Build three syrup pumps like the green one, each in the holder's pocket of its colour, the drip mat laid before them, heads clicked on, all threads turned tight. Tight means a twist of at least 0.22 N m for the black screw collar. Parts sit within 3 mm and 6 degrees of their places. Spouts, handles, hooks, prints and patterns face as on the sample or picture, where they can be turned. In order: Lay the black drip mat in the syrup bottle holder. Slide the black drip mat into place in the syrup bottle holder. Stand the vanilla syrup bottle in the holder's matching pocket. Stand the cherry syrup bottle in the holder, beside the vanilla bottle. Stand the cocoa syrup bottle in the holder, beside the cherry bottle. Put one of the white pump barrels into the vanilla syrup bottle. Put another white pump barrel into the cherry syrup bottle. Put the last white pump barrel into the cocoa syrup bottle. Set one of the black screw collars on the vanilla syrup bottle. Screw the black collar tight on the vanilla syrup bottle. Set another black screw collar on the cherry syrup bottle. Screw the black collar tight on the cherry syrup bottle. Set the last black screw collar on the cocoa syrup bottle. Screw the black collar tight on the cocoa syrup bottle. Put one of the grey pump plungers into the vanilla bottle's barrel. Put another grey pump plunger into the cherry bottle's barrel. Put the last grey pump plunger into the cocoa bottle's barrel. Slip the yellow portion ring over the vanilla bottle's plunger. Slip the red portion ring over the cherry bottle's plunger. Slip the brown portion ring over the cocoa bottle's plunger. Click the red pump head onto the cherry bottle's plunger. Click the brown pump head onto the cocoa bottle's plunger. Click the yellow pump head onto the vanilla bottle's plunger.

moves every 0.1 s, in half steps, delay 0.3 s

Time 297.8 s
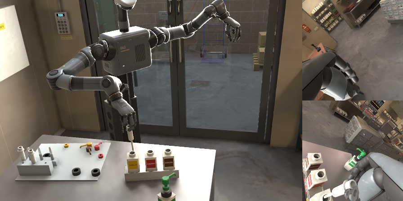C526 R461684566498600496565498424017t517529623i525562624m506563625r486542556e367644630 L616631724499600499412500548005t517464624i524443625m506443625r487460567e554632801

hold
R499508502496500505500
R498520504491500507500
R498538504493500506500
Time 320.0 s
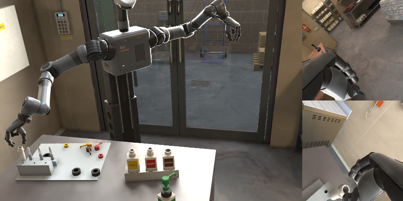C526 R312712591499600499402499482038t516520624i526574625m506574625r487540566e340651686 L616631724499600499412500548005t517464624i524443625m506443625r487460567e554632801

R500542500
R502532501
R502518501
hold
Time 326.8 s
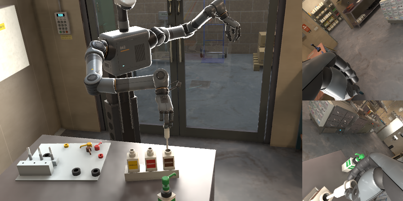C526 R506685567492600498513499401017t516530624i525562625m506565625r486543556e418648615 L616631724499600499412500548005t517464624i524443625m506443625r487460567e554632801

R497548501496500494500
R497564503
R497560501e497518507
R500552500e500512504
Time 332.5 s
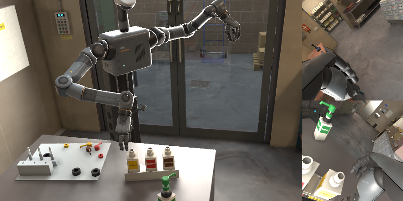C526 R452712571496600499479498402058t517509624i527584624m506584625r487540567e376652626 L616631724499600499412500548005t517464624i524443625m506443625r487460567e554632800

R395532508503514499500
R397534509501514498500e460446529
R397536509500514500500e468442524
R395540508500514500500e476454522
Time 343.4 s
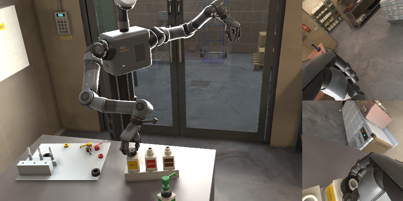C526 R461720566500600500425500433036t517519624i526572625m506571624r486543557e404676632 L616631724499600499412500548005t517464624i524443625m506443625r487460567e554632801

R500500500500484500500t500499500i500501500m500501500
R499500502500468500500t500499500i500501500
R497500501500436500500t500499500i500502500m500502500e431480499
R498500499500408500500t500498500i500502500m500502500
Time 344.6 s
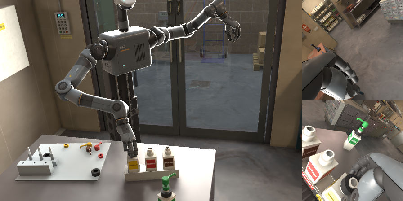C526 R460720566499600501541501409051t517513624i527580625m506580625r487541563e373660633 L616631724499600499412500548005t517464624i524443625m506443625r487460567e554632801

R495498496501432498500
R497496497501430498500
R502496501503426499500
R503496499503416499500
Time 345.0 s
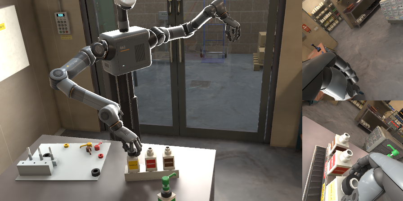C526 R460720567498600501589502455050t517514624i527580625m506580625r487540566e371641626 L616631724499600499412500548005t517464624i524443625m506443625r487460567e554632801

R503498499503404499500
R503498499501394498500
R502500501500390500500
R502500501499390502500e629504471
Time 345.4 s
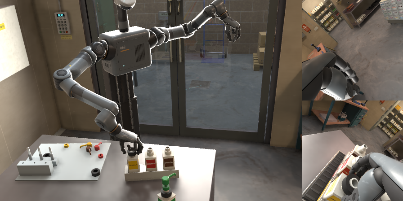C526 R460720566499600501600501508050t517514624i527580625m506580625r487541566e379643621 L616631724499600499412500548005t517464624i524443625m506443625r487460567e554632801

R502498501501390503500
R500496500501406503500
R499498502501426503500
R498498499498454504500
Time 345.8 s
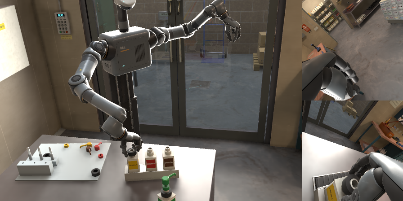C526 R460720566500600500564500577050t517514624i527580625m506580625r487541566e402648615 L616631723499600499412500548005t517464624i524443625m506443625r487460567e554632800

R496498498498482504500
hold
hold
hold
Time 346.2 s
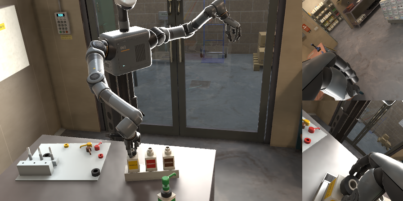C526 R461719567499600501515499599050t517514624i527580625m506580625r487541566e423646615 L617631724499600499412500548005t517464624i524443625m506443625r487460567e554632801

hold
R504500502t500504500i500496500m500496500
R504500502500502500500t500505500i500495500m500495500
R502500501500504500500i500495500m500495500e496494498
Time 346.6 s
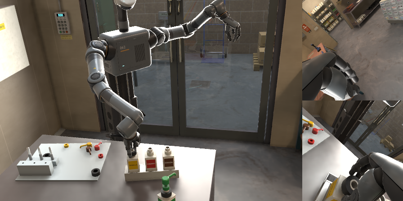C526 R460719567499600501513499599050t517514624i527580625m506580625r487541566e423646615 L616631724499600499412500548005t517464624i524443625m506443625r487460567e554632801

R500500500500510500500t500504500i500495500m500495500e488494497
R500500500500522500500t500499500i500495500m500495500e473498497
R499502502500538500500i500499500m500495500
R497502501500566500500t500505499i500498499m500498499
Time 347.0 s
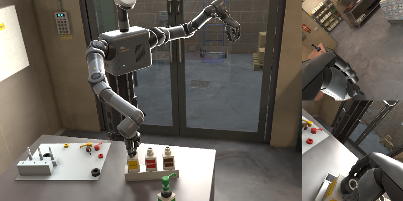C526 R461720567498600501514500599042t517517624i526575625m506575625r487541566e423646615 L616631724499600499412500548005t517464624i524443625m506443625r487460567e554632800

R496502498500592500500t501518497i500494499m500495498r500500498
R494500498498606499500t503528493i499488497m500491496r500500497e366496516
R496498500499610497500t504529493i499486497m500489496
R497498503499610497500i499484497m500487496r500500497
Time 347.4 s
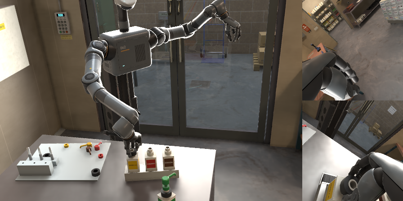C526 R461720567498600501543500590040t517516624i526573625m506571625r487541566e412646614 L617631724499600499412500548005t517464624i524443625m506443625r487460567e554632801

R499500502500608500500r500500497e403464529
R500500500500596500500
R500502500498582499500r500500497
R498502499498572499500
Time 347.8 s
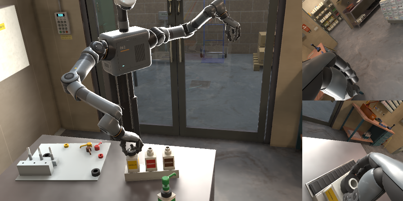C526 R460720566498600501594502533036t516520623i526573625m506572624r487541563e386644619 L616631724499600499412500548005t517464624i524443625m506443625r487460567e554632800

R497500501498566499500e472492516
R499500502498564499500i499485496r500501498
R501502503498568499500
R502502501498570499500
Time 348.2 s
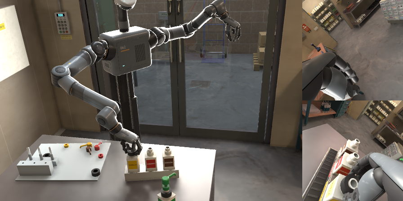C526 R460720566498600501596502471036t516520623i526573625m506571624r487541560e374637623 L616631724499600499412500548005t517464624i524443625m506443625r487460567e554632800

R500500500498576499500r500501498
R501502498499590502500
R501502498499604502500
R501500498497610501500e557568493
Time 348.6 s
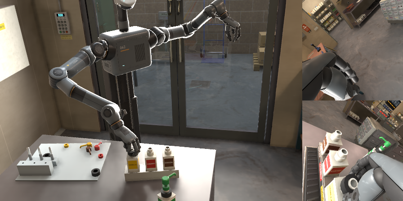C526 R460720566500600501570501429036t516520623i526573625m506571624r487542558e370642627 L616631724499600499412500548005t517464624i524443625m506443625r487460567e554632801

R501500498499610502500
R501500498499610502500
R501500498498606504500
R501500498498588504500t505528492e587536493
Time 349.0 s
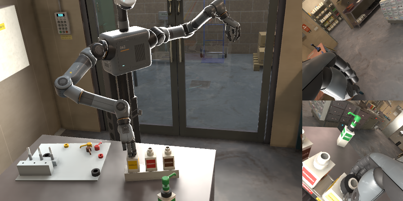C526 R460720566501600501505501400036t516520623i526573625m506571624r486542556e377655628 L616631724499600499412500548005t517464624i524443625m506443625r487460567e554632801

R500500500499564502500
R500500500501536503500
Rt504524494i499487497m500490497r500501500
Rt504521495i499488497m500491497
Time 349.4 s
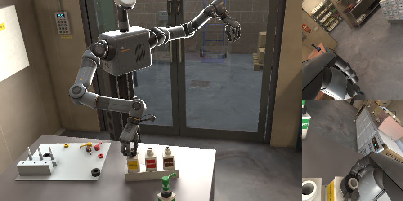C526 R460720566501600500437500422036t516520623i526573625m506571624r486542556e395666626 L616631724499600499412500548005t517464624i524443625m506443625r487460567e554632800

Rt503519496i499489498m500492498
hold
Rt502519496
Rt501509499i499495499m500496499
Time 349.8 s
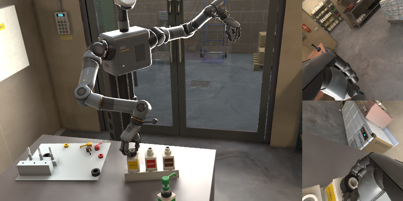C526 R460720566500600500425500433036t517520623i526573625m506571624r486543556e400668626 L616631724499600499412500548005t517464624i524443625m506443625r487460567e554632801

R500500500500498500500t500499500i500499500m500500499
R500500500500488500500i500501500m500501500
R498502499500476500500t500499500i500502500m500502500
R498500499498450499500t500499500i500503500m500502500
R500500500500416500500t500497500i500503500m500503500e419462503
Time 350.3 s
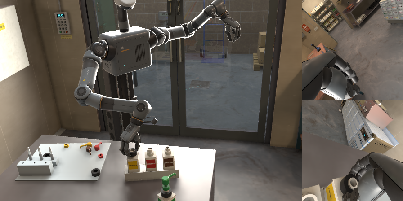C526 R461720566500600500426500433038t518518624i526574625m506572625r486543556e400668626 L616631724499600499412500548005t517464624i524443625m506443625r487460567e554632800

R499500502500396500500t500495500i500504500m500507500r500498504
R497500501501390498500t500497500r500499505
R499500502501388498500m500504500r500499505e420434510
R501498503501390498500t499501500r500499506
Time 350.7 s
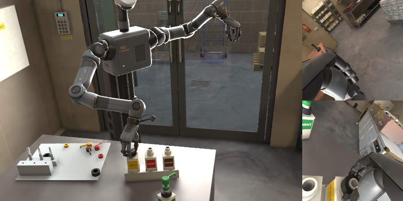C526 R461720566499600500455500410043t518516624i526576625m506574624r486543556e389664626 L616631724499600499412500548005t517464624i524443625m506443625r487460567e554632800

R501498503501396498500m500499500
R500498500501408498500r500499504
R499498497501416498500e500432480
R499498497501426498500
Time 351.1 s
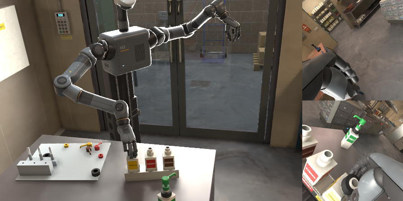C526 R460720566499600500535501406050t517513624i526579625m506580625r487542562e373650628 L616631724499600499412500548005t517464624i524443625m506443625r487460567e554632801

R497496497501436498500r500500501
R499498497501438498500
R501498498501436498500
R504498502502434501500
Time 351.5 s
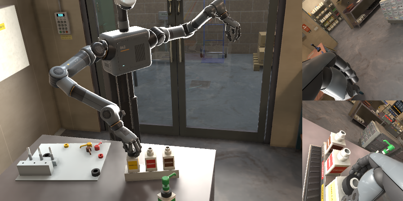C526 R460720566499600500584501445049t517514624i526579625m506579625r487541566e372637625 L616631724499600499412500548005t517464624i524443625m506443625r487460567e554632801

R501498503502424501500e545526480
R501498503500406500500
R502498501501396498500
R502500501502392501500
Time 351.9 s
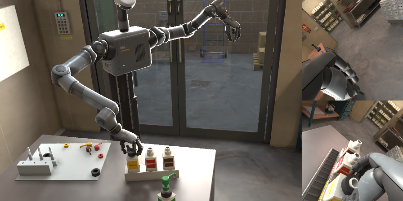C526 R460720566499600501599501488049t517514624i526579625m506579625r487541567e377636621 L616631724499600499412500548005t517464624i524443625m506443625r487460567e554632801

R500500500502390501500
R500500500501390503500e638506481
R499498502499404502500
R500496500499422502500
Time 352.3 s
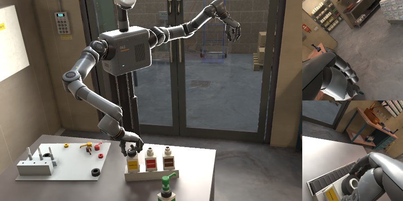C526 R460720566499600500582500557049t517514624i526579625m506579625r487541567e394644616 L616631724499600499412500548005t517464624i524443625m506443625r487460567e554632801

R497500501500452504500
hold
R496500498498496504500
hold
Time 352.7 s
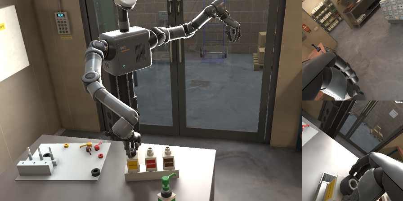C526 R461720567500600501526499597049t517514624i526579625m506579625r487541567e418645614 L616631724499600499412500548005t517464624i524443625m506443625r487460567e554632801

R498500499
hold
hold
Re497508503
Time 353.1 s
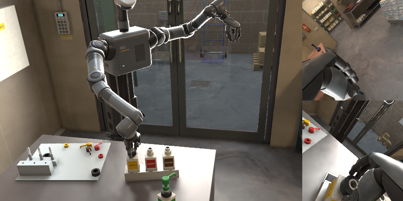C526 R460720567498600501517499598049t517514624i526579625m506579625r487541567e422645614 L616631724499600499412500548005t517464624i524443625m506443625r487460567e554632801

Re498518506
Re501524509
Re502524510
Re504524510
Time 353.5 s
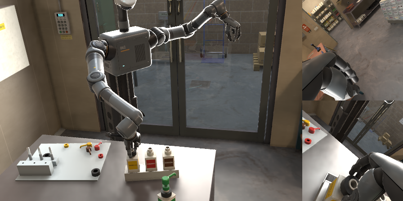C526 R460720567498600501518500598049t517514624i526579625m506579625r487541567e422645615 L616631724499600499412500548005t517464624i524443625m506443625r487460567e554632800

Re507522509
Re509520510
R500500500
hold
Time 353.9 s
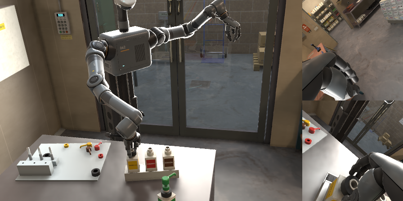C526 R460720567498600501518499598049t517514624i526579625m506579625r487541567e422651616 L616631724499600499412500548005t517464624i524443625m506443625r487460567e554632800

hold
hold
Rt500505500i500495500m500495500
R500502500500502500500
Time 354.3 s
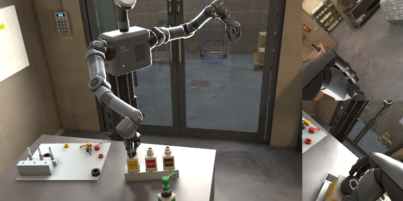C526 R460720567498600501518499598049t517514624i526579625m506579625r487541567e424653618 L616631724499600499412500548005t517464624i524443625m506443625r487460567e554632800

R500502500500506500500t500505500i500495500m500495500
R500500500500510500500t500504500i499495500m500495500
R498500499500520500500t500499500i500499500m500495500
R498500499500536500500t501504499i500497499m500498499
R498500499498566499500t502515497i499493498m500494498r500500498
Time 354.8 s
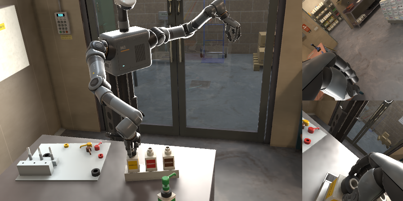C526 R460720567498600501520500598041t517518624i526575625m506575625r487541567e424653618 L616631724499600499412500548005t517464624i524443625m506443625r487460567e554632800

R497502501498590499500t503526494i499488498m500491497r500500497
R496500500501602498500t503526494i499488498m500490497
R497500501501604498500t503527493i499486497m500488496r500500497
R500500500498606499500t503526493r500500497
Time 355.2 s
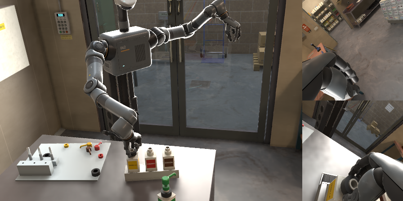C526 R461720567498600501546500589038t516518623i526573624m506572624r487541566e414658619 L617631724499600499412500548005t517464624i524443625m506443625r487460567e554632801

R500500500498606499500e418550568
R500500500498604499500r500500497
R500500500498604499500
R500500500498604499500e475544565
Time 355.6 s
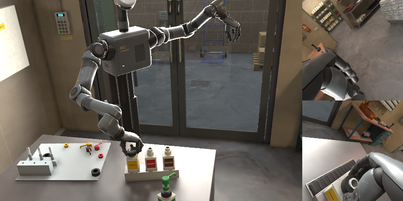C526 R460720566498600501595502532036t516520623i526573625m506572624r487541562e392669629 L616631724499600499412500548005t517464624i524443625m506443625r487460567e554632800

R502502501498606499500r500501497
R502502501498604499500
R502500501498604499500
R503500499499606502500
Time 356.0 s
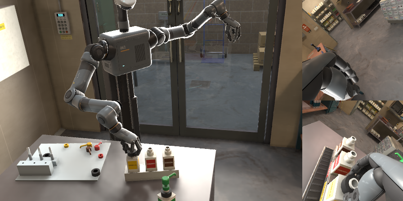C526 R460720566499600502590502457036t516520623i526573625m506572624r487541560e382678642 L616631724499600499412500548005t517464624i524443625m506443625r487460567e554632800

R503502499499604502500t504526493r500501499
R503502499499604502500
R501500498498606504500
R501500498498604504500
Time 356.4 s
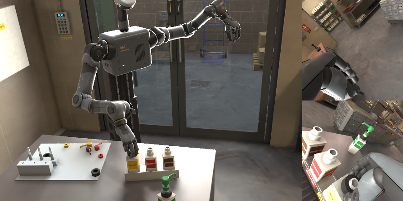C526 R460721566501600501534501406036t516520623i526573625m506572624r487542557e391688652 L616631724499600499412500548005t517464624i524443625m506443625r487460567e554632801

R503502499499600502500
R502502501501586503500
R502500501500564504500e561482478
R500500500500536504500
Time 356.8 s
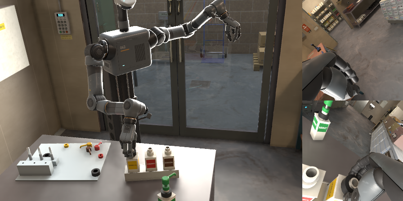C526 R460721566501600500459501409036t516520623i526573625m506572624r486543556e411692654 L616631724499600499412500548005t517464624i524443625m506443625r487460567e554632801

hold
R500500500500502500500
hold
Rt503520496i499489498m500491497
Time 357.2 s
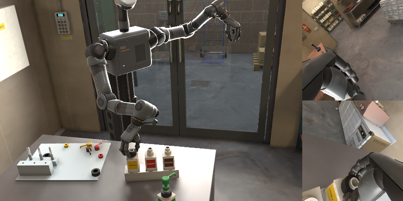C526 R461721566499600500422499438036t516520623i526573625m506572624r486543556e424689650 L616631724499600499412500548005t517464624i524443625m506443625r487460567e554632801

R500500500500498500500t501507499i500496499m500497499
R499500502500494500500t500499500i500501500m500501500
R497500501500482500500t500499500i500501500
R500500500500468500500t500499500i500502500m500502500
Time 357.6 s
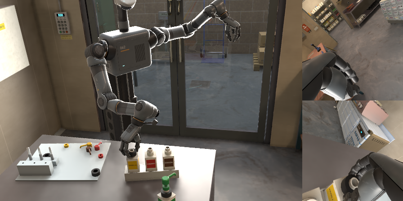C526 R461721566500600500421500439036t516520623i526573625m506572624r486543556e425689650 L616631724499600499412500548005t517464624i524443625m506443625r487460567e554632801

R500500500500440500500t500498500i500502500m500502500
R500500500500412500500t500495500i500505500m500506500r500499502
R499500502500400500500t500495500i500503500r500499505e401508515
R497500501500398500500t501497500i500502500r500499505
